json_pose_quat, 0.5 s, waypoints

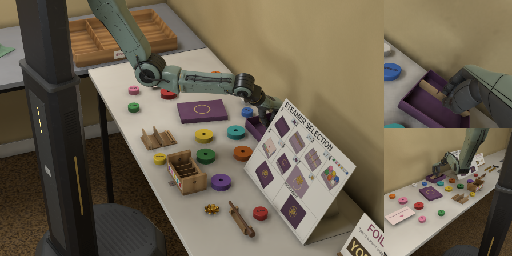R 570 -413 50, 7 0 -100, 97 -22 7, 0, tips 20 46 148, 31 64 150, 8 64 150, -13 52 67. Base. Camera -875 -1869 1390, 49 67 -55, 80 -59 0
{"arm": {"position": [0.570, -0.413, 0.050], "rotation": [0.022, 0.781, 0.624, 0.026], "gripper": 0.000, "thumb": [0.020, 0.046, 0.148], "index": [0.031, 0.064, 0.150], "middle": [0.008, 0.064, 0.150], "ring": [-0.013, 0.052, 0.067]}, "base": [0.000, 0.000, 0.000]}

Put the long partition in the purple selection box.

{"arm": {"position": [0.570, -0.413, 0.034], "rotation": [0.024, 0.781, 0.624, 0.026], "thumb": [0.021, 0.059, 0.144], "index": [0.030, 0.058, 0.148], "middle": [0.007, 0.057, 0.147]}}
